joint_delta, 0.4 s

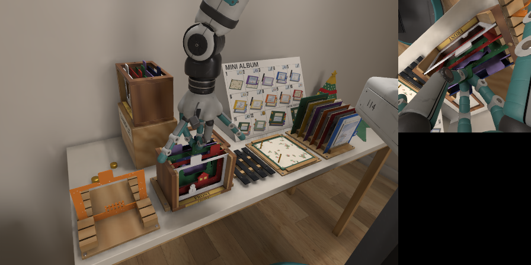R joints 13 33 120 -1 26 39, 494 -100 152, 1 -1 -100, 63 -78 1, 2, tips 0 -5 145, 113 -37 129, 7 9 146, -7 9 146, -113 -37 129. Torso joints 785. Camera 422 385 486, 12 -85 -52, -98 -17 5

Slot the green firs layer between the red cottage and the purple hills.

R501511498503490497498t500506497i500500500m497495497r503495497l500500500
